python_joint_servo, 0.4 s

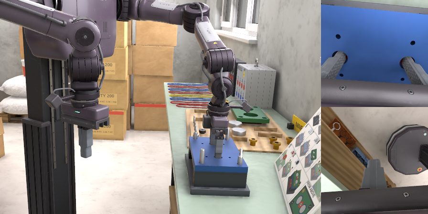R joints 104 71 -121 122 -72 -6 49, 369 -301 166, 0 0 -100, -100 0 0, 0. L joints 85 13 -115 65 -64 6 -4, 552 84 87, 0 0 -100, 51 -86 0, 100. Torso joints 844. Base. Camera 919 -878 491, -50 83 -26, 85 52 3
right.servo_j([1.812, 1.239, -2.120, 2.132, -1.250, -0.107, 0.850])
right.gripper.move(0.000)
left.servo_j([1.489, 0.218, -2.005, 1.133, -1.123, 0.112, -0.073])
left.gripper.move(0.100)
torso.move(0.844)
base.move(0.000, 0.000, 0.000)

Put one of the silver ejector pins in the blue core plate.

right.servo_j([1.812, 1.238, -2.120, 2.132, -1.251, -0.106, 0.851])
left.servo_j([1.504, 0.229, -1.998, 1.153, -1.136, 0.113, -0.067])
